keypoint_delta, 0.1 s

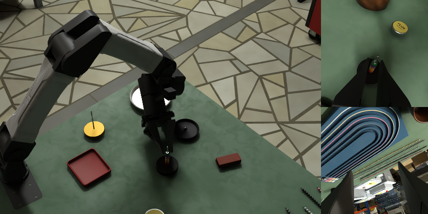R 183 768 253, 48 81 34, -32 -20 93, 75. L 16 834 659, 21 53 -82, -97 -1 -25, 19. Camera 898, 0 72 69, 100 0 0

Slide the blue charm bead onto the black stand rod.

R500500500500500500500500500 L497500503503500499502500500
